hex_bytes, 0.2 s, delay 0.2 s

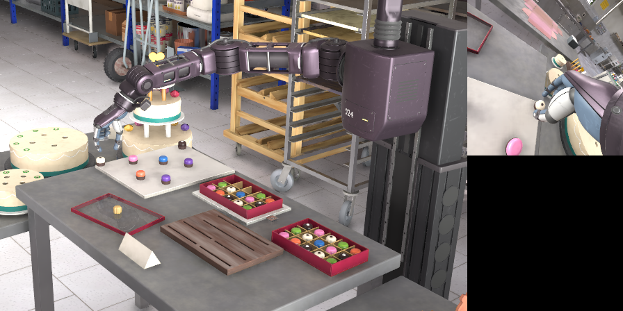R -315 762 1947, 0 100 0, -94 0 -35, 18, tips 12 18 104, 13 61 106, 5 36 62, -8 34 55, -18 33 50. Base. Camera 828, 1 37 93, 100 -3 0

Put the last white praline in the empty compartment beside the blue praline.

7DA8198247FD80580EC6F800800800800800800800800800800800800800800800800800800
